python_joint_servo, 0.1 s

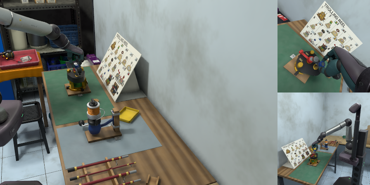R joints -79 14 -28 102 -15 32 36, 380 393 174, 0 0 -100, 88 48 0, 9, tips 15 30 125, 16 63 127, 6 45 69, -10 42 62, -21 40 56. Torso joints 575. Base. Camera 639 -1053 794, 5 88 -48, 100 -5 3
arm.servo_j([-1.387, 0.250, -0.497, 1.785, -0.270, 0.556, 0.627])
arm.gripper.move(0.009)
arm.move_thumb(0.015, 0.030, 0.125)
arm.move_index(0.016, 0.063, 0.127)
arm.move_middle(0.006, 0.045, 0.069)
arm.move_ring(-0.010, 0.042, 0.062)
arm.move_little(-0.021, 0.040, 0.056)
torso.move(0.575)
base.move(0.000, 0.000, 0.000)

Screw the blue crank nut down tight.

arm.servo_j([-1.388, 0.250, -0.497, 1.784, -0.270, 0.558, 0.628])
arm.gripper.move(0.010)
arm.move_thumb(0.017, 0.026, 0.125)
arm.move_index(0.015, 0.066, 0.127)
